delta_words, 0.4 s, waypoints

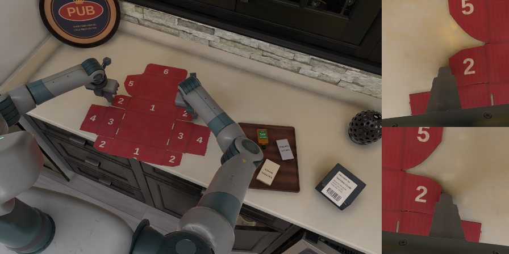R 12 1135 748, 8 98 19, 97 -3 -24, 0. L -366 1133 836, 1 98 21, 98 4 -22, 0. Base. Camera 1151, 0 85 52, 100 1 0

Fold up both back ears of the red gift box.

R left 1 near 1 tipaway 0 L right 40 up 40 near 10 tipright 1 B500500500
